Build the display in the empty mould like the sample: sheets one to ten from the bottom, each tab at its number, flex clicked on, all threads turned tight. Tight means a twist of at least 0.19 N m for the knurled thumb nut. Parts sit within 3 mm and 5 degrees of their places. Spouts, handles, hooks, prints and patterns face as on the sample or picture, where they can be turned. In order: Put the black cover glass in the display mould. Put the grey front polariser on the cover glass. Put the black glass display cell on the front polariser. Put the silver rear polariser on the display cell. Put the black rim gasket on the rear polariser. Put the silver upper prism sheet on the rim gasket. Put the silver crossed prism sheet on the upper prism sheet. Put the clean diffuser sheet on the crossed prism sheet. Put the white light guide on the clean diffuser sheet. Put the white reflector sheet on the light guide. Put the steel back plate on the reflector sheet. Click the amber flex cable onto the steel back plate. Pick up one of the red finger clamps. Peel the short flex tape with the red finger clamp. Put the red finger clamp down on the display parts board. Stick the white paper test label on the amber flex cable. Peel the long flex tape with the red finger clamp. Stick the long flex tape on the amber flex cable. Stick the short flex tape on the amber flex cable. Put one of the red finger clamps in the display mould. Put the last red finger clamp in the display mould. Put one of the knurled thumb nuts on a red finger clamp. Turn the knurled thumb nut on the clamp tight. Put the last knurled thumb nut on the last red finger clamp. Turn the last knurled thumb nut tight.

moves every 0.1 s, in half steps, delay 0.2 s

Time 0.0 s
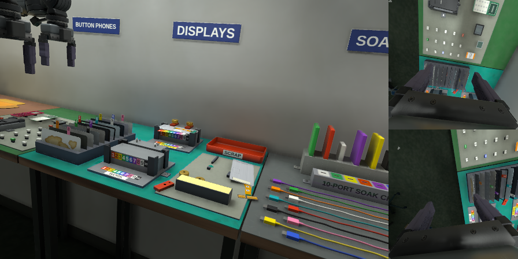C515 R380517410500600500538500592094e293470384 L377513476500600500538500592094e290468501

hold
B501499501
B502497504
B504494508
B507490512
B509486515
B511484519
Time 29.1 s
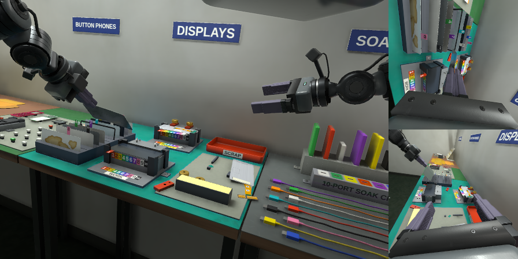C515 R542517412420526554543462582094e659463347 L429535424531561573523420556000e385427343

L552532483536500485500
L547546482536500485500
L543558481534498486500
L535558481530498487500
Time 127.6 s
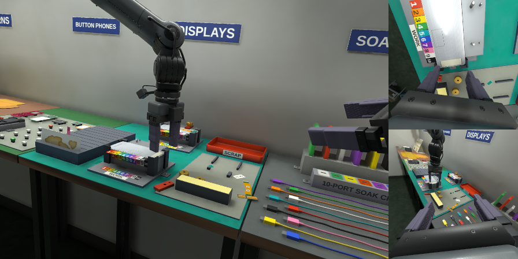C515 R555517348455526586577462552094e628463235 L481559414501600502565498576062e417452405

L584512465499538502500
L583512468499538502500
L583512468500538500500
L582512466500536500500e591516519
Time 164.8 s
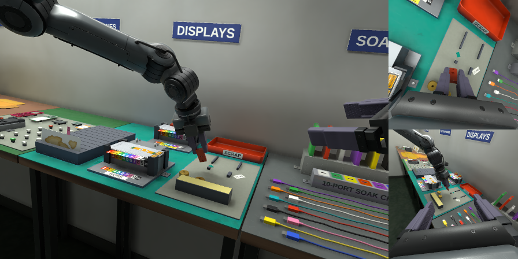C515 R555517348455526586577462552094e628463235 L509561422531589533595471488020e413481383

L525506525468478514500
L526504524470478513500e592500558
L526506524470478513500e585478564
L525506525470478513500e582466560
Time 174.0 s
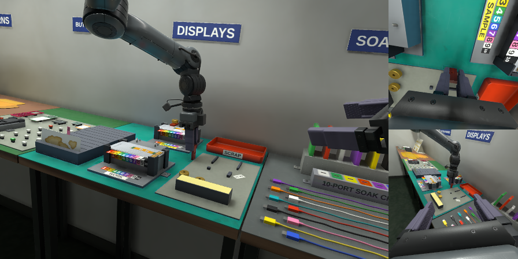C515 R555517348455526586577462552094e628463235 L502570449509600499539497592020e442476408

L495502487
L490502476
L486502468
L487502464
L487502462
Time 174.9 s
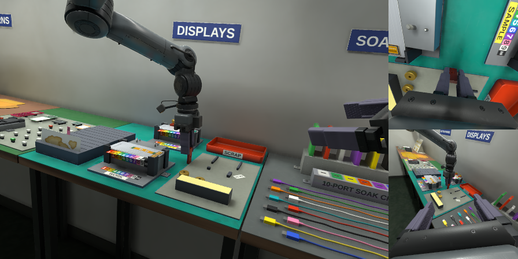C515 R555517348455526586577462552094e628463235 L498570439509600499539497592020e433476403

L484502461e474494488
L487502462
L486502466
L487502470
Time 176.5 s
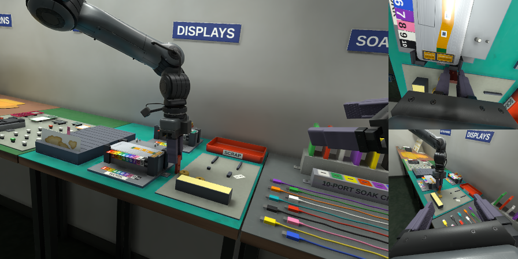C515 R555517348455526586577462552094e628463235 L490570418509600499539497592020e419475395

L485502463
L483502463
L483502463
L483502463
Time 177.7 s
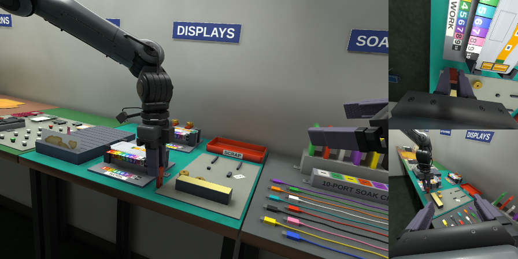C515 R555517348455526586577462552094e628463235 L479570394509600499539497592020e405470384

L491502481
L495502487
hold
hold
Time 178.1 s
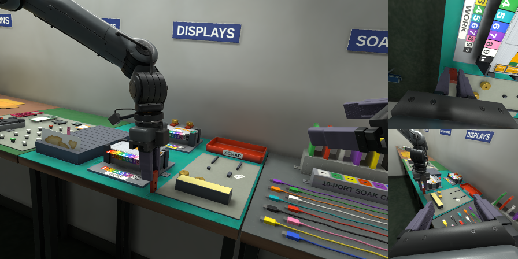C515 R555517348455526586577462552094e628463235 L477570388509600499539497592020e403469381

hold
L497502497
L496502493
L496502493
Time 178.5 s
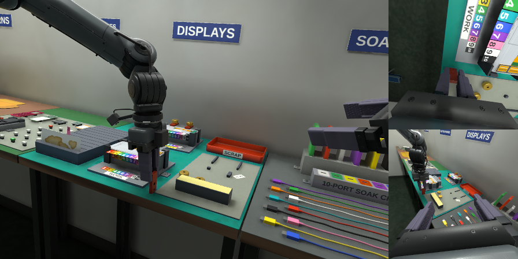C515 R555517348455526586577462552094e628463235 L477570387509600499539497592020e402468381

L499502494
hold
hold
hold
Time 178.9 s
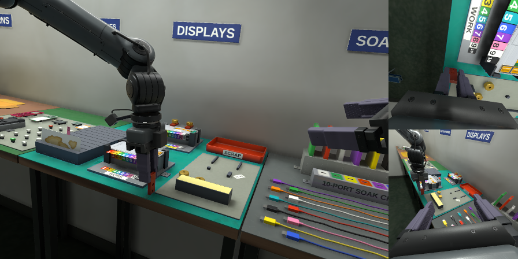C515 R555517348455526586577462552094e628463235 L476570386509600499539497592020e402468380

L500502500
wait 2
L500502498
L499502496
L499502496
L499502496
L499502496
hold
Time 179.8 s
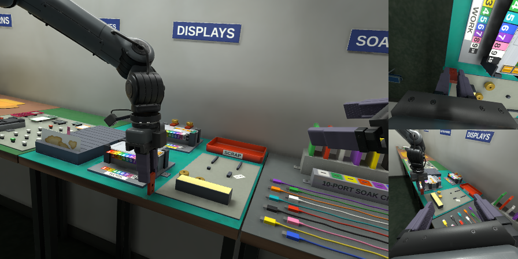C515 R555517348455526586577462552094e628463235 L476570385509600499539497592020e401468380

L500500500
L500500502
L501498504
L501496504
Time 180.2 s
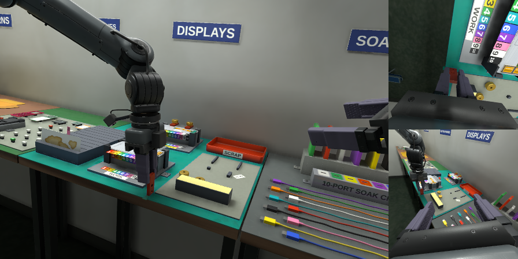C515 R555517348455526586577462552094e628463235 L476570385509600499539498592020e401468380

hold
L502500501
hold
hold
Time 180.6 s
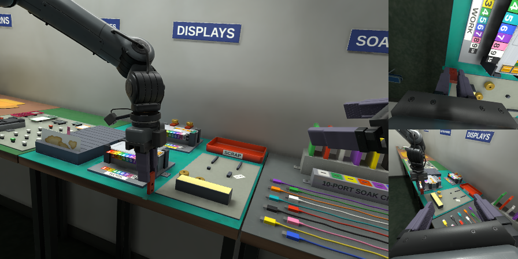C515 R555517348455526586577462552094e628463235 L476569385509600499539498592020e401467380

L505478505500506500500
L513458511500512500500
L522460515500522500500
L532472515498532500500e526508533
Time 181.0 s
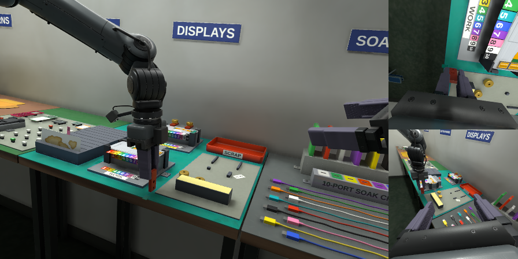C515 R555517348455526586577462552094e628463235 L476568386509600499541497591020e401467381

L537478516498536500500e534512537
L535482518498536500500
L535488516498536500500
L537492516498536500500
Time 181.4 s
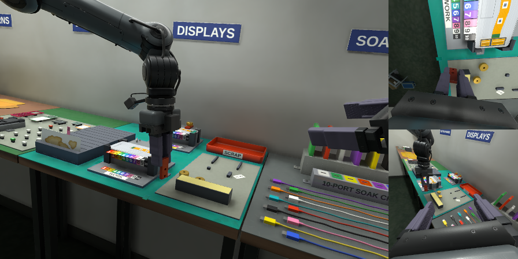C515 R555517348455526586577462552094e628463235 L484560390509600496562498578020e406468387

L535494516498536500500e539506536
L535498516500536500500e540496540
L533500517500536500500e543492541
L535500516498534500500e545492541
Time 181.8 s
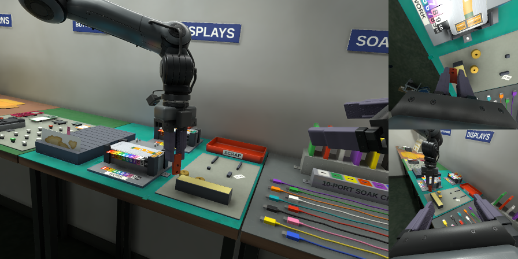C515 R555517348455526586577462552094e628463235 L491558393507599492581499558020e415471394

L535500516498534500500e547488540
L535500516498536500500e546486538
L535498516498536500500e548484536
L533498517500536500500e550480535
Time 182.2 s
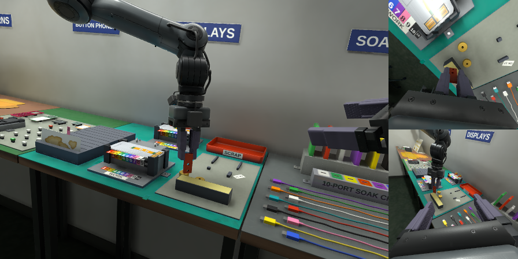C515 R555517348455526586577462552094e628463235 L499558397504599490594500534020e425469403

L533500519500536500500e549478533
L535502518498534500500e553478532
L535502516498534500500e555476530
L533502517500536500500e556478526
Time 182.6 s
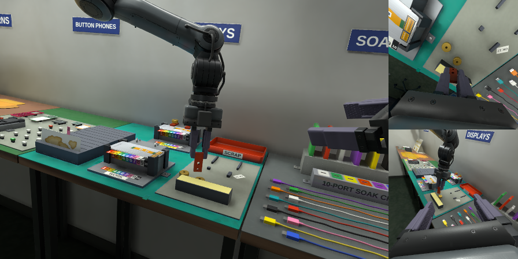C515 R555517348455526586577462552094e628463235 L506558400501599489600500510020e436465411

L533504519500536500500e555480522
L535506518500536500500e553494514
L535506516498536500500e550498511
L533506517499536502500
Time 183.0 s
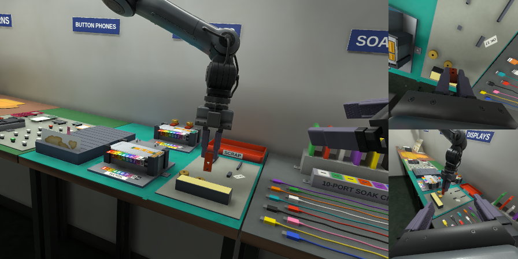C515 R555517348455526586577462552094e628463235 L513559404498599488598500483020e449460417

L533506519500534502500
L535506518500534500500
L535506516500536500500
L535506518500536500500
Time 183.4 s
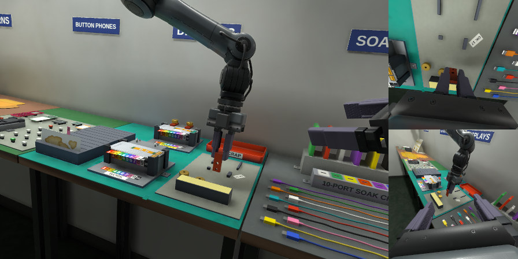C515 R555517348455526586577462552094e628463235 L521561408493599489590501456020e460460419

L533506519500536500500
L533506519500536502500
L533508519500536502500
L535508518500534500500
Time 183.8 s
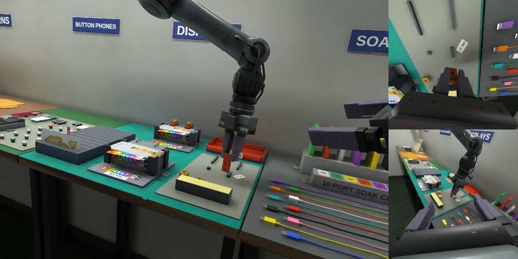C515 R555517348455526586577462552094e628463235 L529562413490599491572501431020e471459419

L528512516500530500500
L524516513500524500500
L514512505500512500500
hold
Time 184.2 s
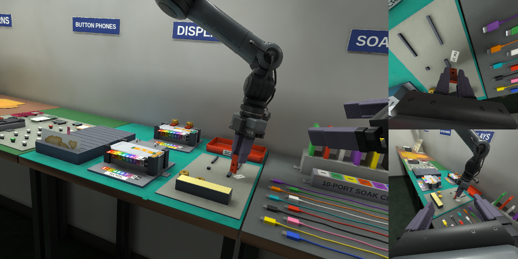C515 R555517348455526586577462552094e628463235 L536565417487599494553502415020e482458418

L498500500
L500500500500500500500
hold
L500500500
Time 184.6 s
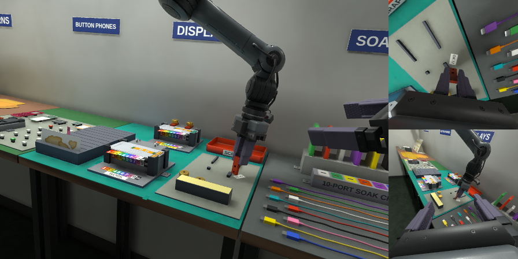C515 R555517348455526586577462552094e628463235 L537566417487599494550502413020e484459418

hold
hold
L500510500498500500500
L500520500
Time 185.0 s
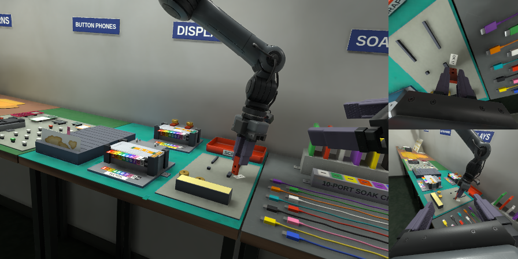C515 R555517348455526586577462552094e628463235 L537566417487599494550502413020e485459417

L500518500
L500516500500502498500
L502516501
L504516501
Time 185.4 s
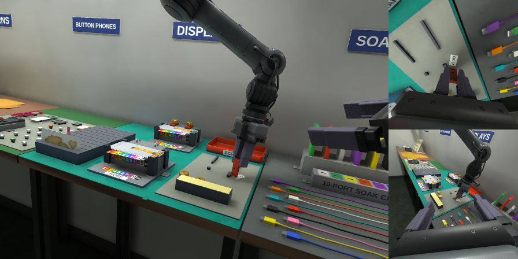C515 R555517348455526586577462552094e628463235 L537567417485599493550501413020e486460417

L507516502
L503506503
L505502505
L508502506
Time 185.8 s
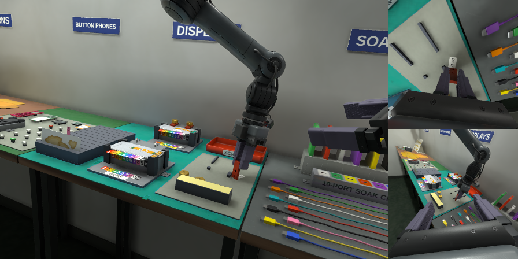C515 R555517348455526586577462552094e628463235 L538569417486599493549500413020e487461416

hold
hold
hold
L508502506505500495500
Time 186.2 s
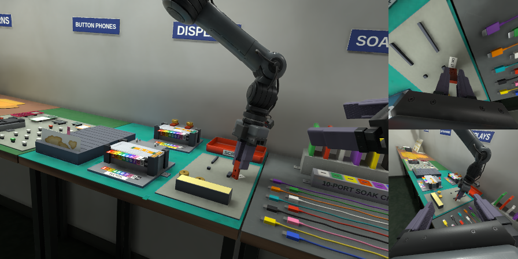C515 R555517348455526586577462552094e628463235 L538569417485599492549500413020e488461416

L508500506506500492500
hold
L508498506
hold
L508496506
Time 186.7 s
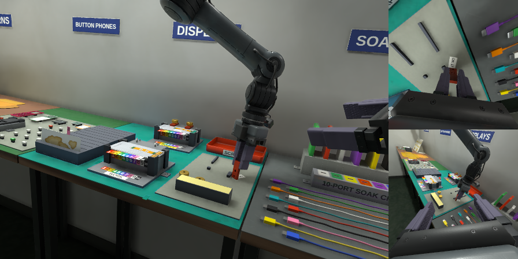C515 R555517348455526586577462552094e628463235 L538569417487599493549500413020e486461416

L508494506
hold
L508494506
hold
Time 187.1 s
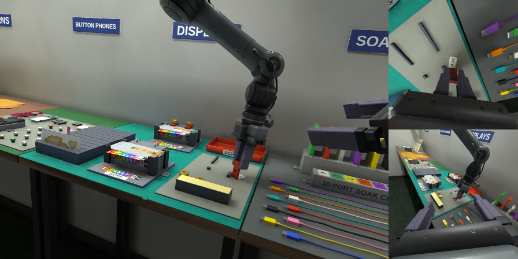C515 R555517348455526586577462552094e628463235 L538569417487599493549501413020e486461417

hold
hold
hold
L508494506
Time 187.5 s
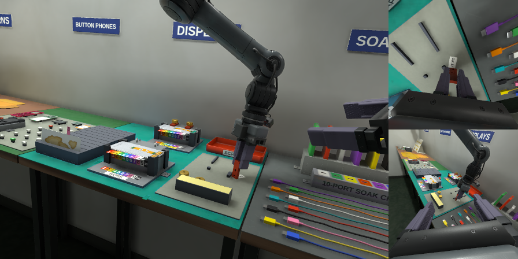C515 R555517348455526586577462552094e628463235 L538569417487599493549501413020e486461417

hold
L508494506
L508494506
hold
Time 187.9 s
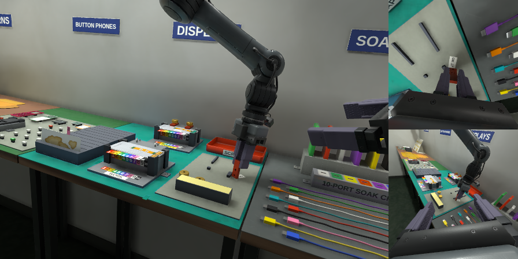C515 R555517348455526586577462552094e628463235 L538569417487599493549501413020e486460417

hold
hold
hold
hold
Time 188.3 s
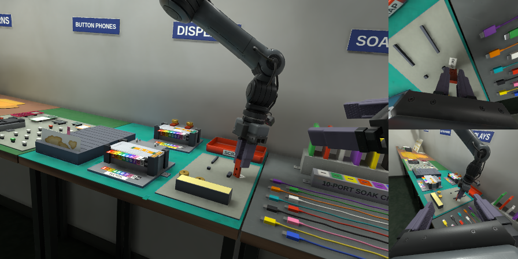C515 R555517348455526586577462552094e628463235 L539568418489599494549501413020e485460417

L500498502500500498500
L503500503501500496500
L501502504
L500504502501500498500
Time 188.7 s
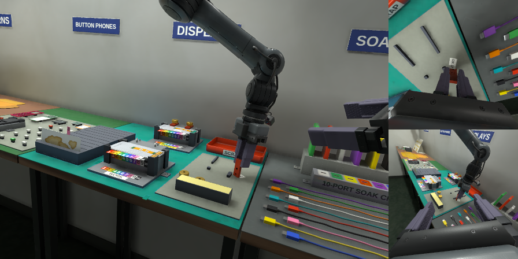C515 R555517348455526586577462552094e628463235 L539568418489599494549500413020e485460417

L499506502
L496506501501500498500
L496502501
L496500499
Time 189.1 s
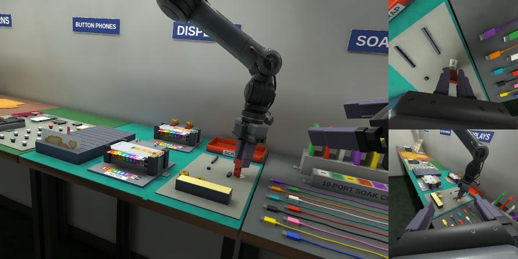C515 R555517348455526586577462552094e628463235 L539569419491600495549500413020e484460417

L496500499
hold
L498502499
hold
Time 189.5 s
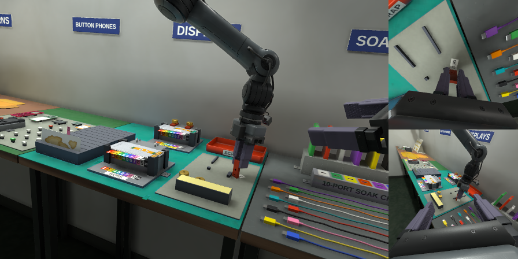C515 R555517348455526586577462552094e628463235 L538569419492600496549500413020e482460418

hold
hold
L502502500500500500510
hold
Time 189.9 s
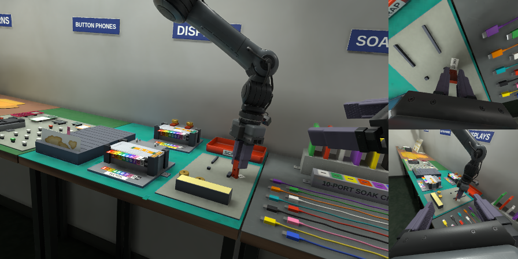C515 R555517348455526586577462552094e628463235 L538569419492600496549500413020e482461418

hold
hold
L503504503501500498500
L512512507504498493500
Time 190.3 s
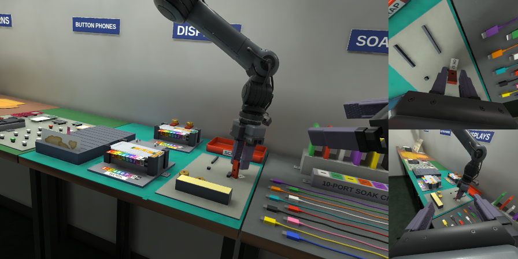C515 R555517348455526586577462552094e628463235 L538569419492600496549500413030e482461417

L512520507506498490500
L507528502506500490500
L500524500502500493500
hold
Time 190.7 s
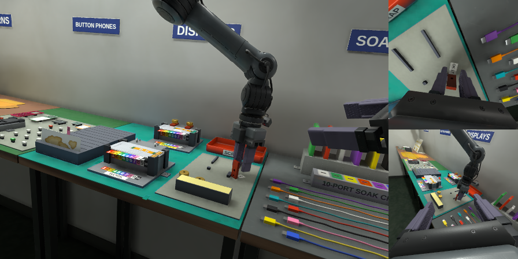C515 R555517348455526586577462552094e628463235 L540572420496600498550500413030e481462417

hold
hold
hold
L500500500
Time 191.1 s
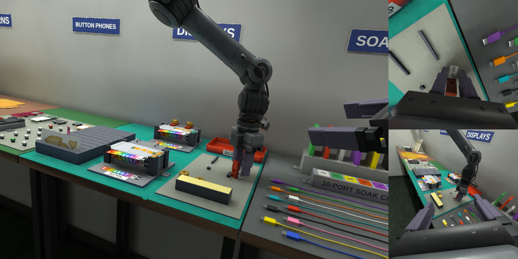C515 R555517348455526586577462552094e628463235 L540575420499600500550500413030e480464417

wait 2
L500508498
L498514499501500498500
L498514499
L498510500
hold
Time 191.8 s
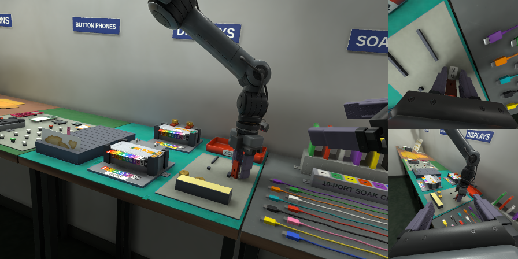C515 R555517348455526586577462552094e628463235 L540577419500600500550500414030e479465416

hold
hold
L500500500500500500497
hold
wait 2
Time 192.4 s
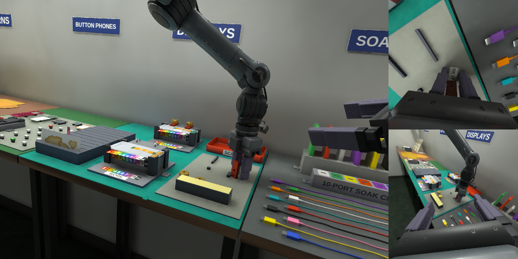C515 R555517348455526586577462552094e628463235 L540578419500600500550500413030e479465416

L500500500500500500497
hold
L500500500500500500497
hold
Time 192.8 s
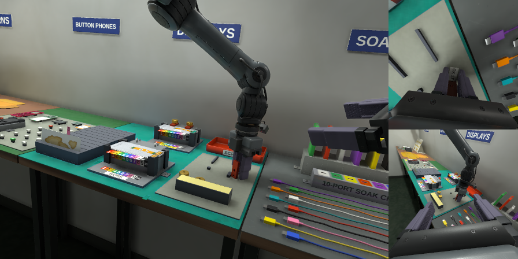C515 R555517348455526586577462552094e628463235 L540578420500600500550500413024e479465416

L500500500500500500497
hold
L500500500
hold
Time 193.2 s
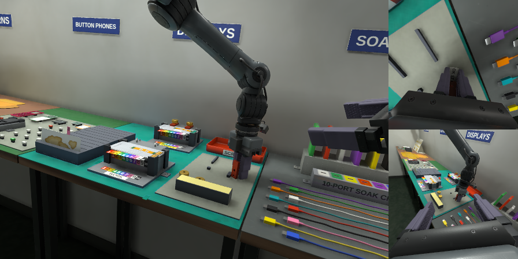C515 R555517348455526586577462552094e628463235 L540578419500600500550500413019e479465416

L500500500500500500497
hold
L500500500500500500497
hold
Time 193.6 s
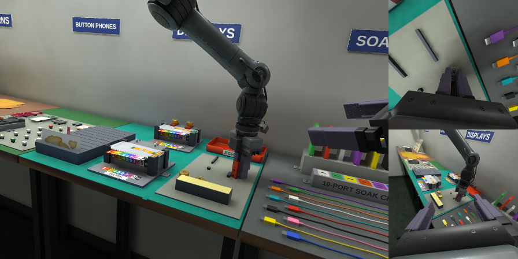C515 R555517348455526586577462552094e628463235 L540578419500600500550500413015e479465416

L500502498500500500497
hold
L500506500500500502497
hold
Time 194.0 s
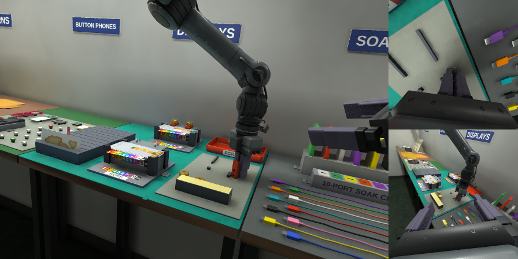C515 R555517348455526586577462552094e628463235 L540577420500600500550500413010e479465416

hold
hold
L501506496
hold
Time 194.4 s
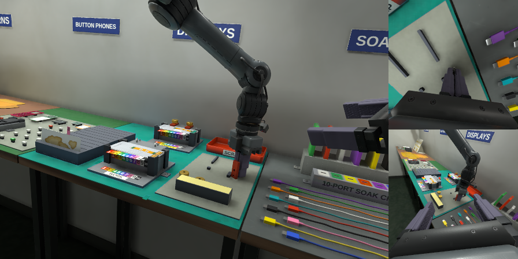C515 R555517348455526586577462552094e628463235 L540577420500600501550501414006e480465416

hold
L503498495
L503490497
L504484501
L503482503
L502480501
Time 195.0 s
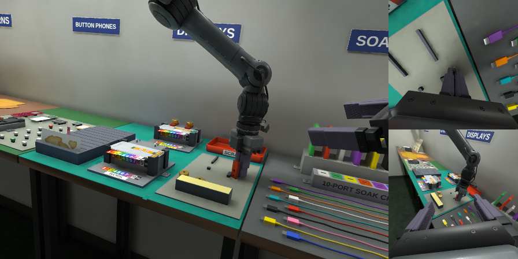C515 R555517348455526586577462552094e628463235 L540576419500600500550501413006e480465416

L502482500
hold
L500496502
hold
